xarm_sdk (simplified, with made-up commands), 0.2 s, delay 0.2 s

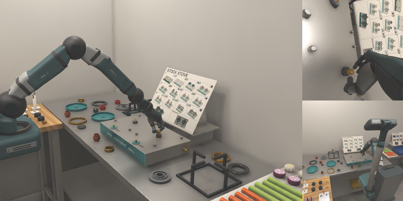R 693 -168 100, 8 -46 -88, 93 36 -10, 17, tips 17 24 107, 17 69 107, 7 43 74. Base. Camera -192 -1277 695, 57 77 -29, 80 -59 1
arm.set_servo_cartesian([693.1, -168.3, 100.0, -173.2, 27.2, 114.4])
arm.set_gripper_position(149)
arm.move_thumb(16.7, 24.4, 106.6)
arm.move_index(17.1, 68.9, 107.1)
arm.move_middle(6.6, 43.4, 74.0)
base.move(0.0, 0.0, 0.0)

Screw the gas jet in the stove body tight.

arm.set_servo_cartesian([695.4, -169.0, 97.0, -179.9, 33.9, 113.0])
arm.set_gripper_position(141)
arm.move_thumb(16.5, 24.8, 106.6)
arm.move_index(16.7, 68.9, 107.1)
arm.move_middle(6.6, 43.4, 74.2)
